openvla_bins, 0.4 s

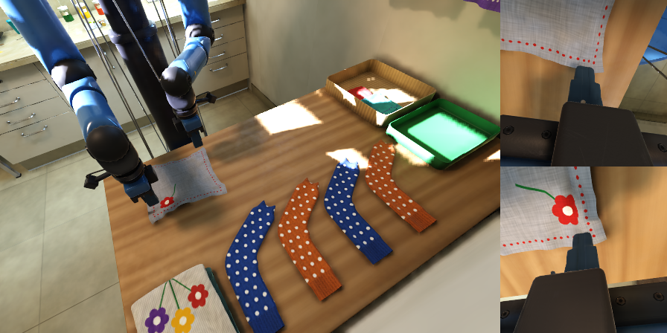R -272 94 651, 8 63 77, 47 66 -59, 0. L -175 -79 783, 8 64 77, -47 -65 59, 0. Base. Camera 601, -8 -63 -77

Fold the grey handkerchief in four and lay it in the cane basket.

133 129 129 128 128 128 0 123 130 129 128 128 128 0 128 128 128
